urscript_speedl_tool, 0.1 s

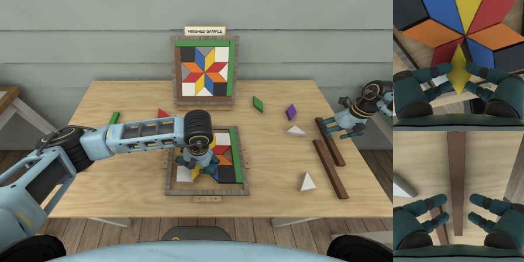R 532 541 356, 0 100 0, 100 0 -5, 33, tips 19 -25 109, 19 24 109, -19 24 109, -19 -24 109. L 3 526 220, 0 100 1, 94 0 -35, 19, tips 19 18 108, 19 -17 109, -19 -18 109, -19 19 109. Base. Head 0 55. Camera 568, 0 82 57, 100 0 0

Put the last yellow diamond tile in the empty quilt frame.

speedl(in_tool([0.000, 0.000, 0.000, 0.00, 0.00, 0.00]), a=5) # right
rq_move(180) # right
set_thumb([0.000, 0.000, 0.000]) # right
set_index([0.000, 0.000, 0.000]) # right
set_middle([0.000, 0.000, 0.000]) # right
set_ring([0.000, 0.000, 0.000]) # right
speedl(in_tool([-0.006, 0.016, -0.004, 0.00, 0.00, 0.00]), a=5) # left
rq_move(245) # left
set_thumb([0.000, 0.000, 0.000]) # left
set_index([0.000, 0.000, 0.000]) # left
set_middle([0.000, 0.000, 0.000]) # left
set_ring([0.000, 0.000, 0.000]) # left
set_base([0.000, 0.000, 0.00])
set_head([0.00, 0.00])
